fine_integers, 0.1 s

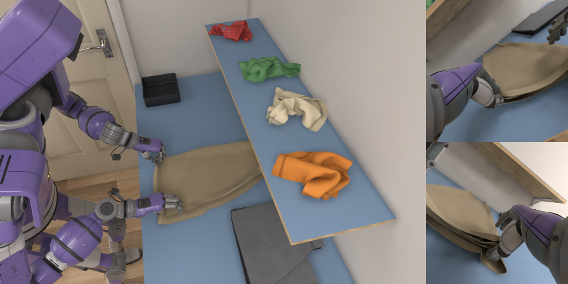R 366 -68 797, 52 2 -86, 86 3 52, 60, tips 15 9 125, 21 84 125, 4 84 125, -12 84 122. L 348 134 818, 14 0 -99, -99 4 -14, 0, tips 16 -35 124, 21 -48 125, 5 -48 126, -13 -47 121. Base. Camera 440 -557 1700, 12 64 -76, 98 -22 -3
36611,-6822,79712,18897,19484,5452,6014,1503,927,12477,2064,8442,12489,378,8441,12525,-1225,8450,12168,34831,13442,81799,-21068,21905,-1516,0,1582,-3548,12430,2094,-4793,12478,482,-4816,12567,-1256,-4662,12116,0,0,0

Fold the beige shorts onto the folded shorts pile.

36515,-6822,79712,18890,19481,5452,5910,1472,935,12497,2064,8242,12589,378,8341,12525,-1225,8350,12168,34816,13454,81840,-21067,21905,-1509,0,2028,-7472,10221,1796,-2541,11193,502,-3472,11774,-1259,-4666,12119,7,5,1
